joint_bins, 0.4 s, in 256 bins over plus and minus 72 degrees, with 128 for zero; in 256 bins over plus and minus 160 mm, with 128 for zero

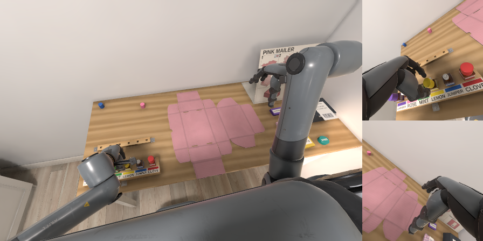R joints 6 16 23 138 26 -111 -2, 435 -381 321, 0 0 -100, 100 0 0, 96, tips 17 -13 122, 29 106 123, 6 107 125, -18 107 121. L joints -4 58 -52 136 -2 -77 80, 367 180 100, -11 -2 -99, -98 -19 11, 17, tips 17 -23 123, 26 -70 125, 6 -44 75, -13 -40 67. Torso joints 770. Base. Camera 119 -15 712, 54 -12 -83, -21 -98 0

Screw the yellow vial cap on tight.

128 128 128 128 128 128 128 255 128 128 128 128 128 128 128 128 128 128 128 128 127 94 131 114 114 84 170 27 128 124 128 128 132 128 128 128 128 128 128 128 127 128 128 128
